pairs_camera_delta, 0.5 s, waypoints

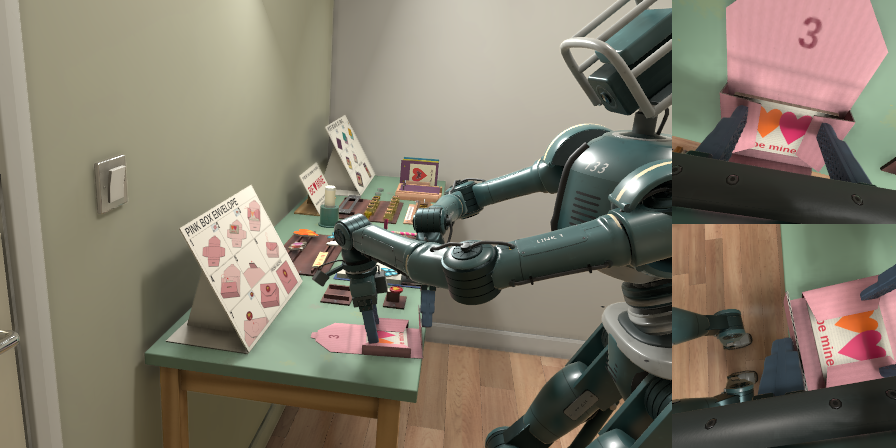R 185 198 1268, -8 97 -24, -100 -6 5, 0. L 76 212 1278, 20 94 26, 8 -28 96, 75. Base. Camera 597, 4 -96 -29

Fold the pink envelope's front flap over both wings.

R: position x=+2 y=+31 z=+10 rotation rx=+0.6 ry=+0.5 rz=-0.6 | L: position x=+1 y=+6 z=+2 rotation rx=+0.1 ry=+0.1 rz=-0.7 grip=-1 | base forward=+0 left=+0 turn_left=+0.0
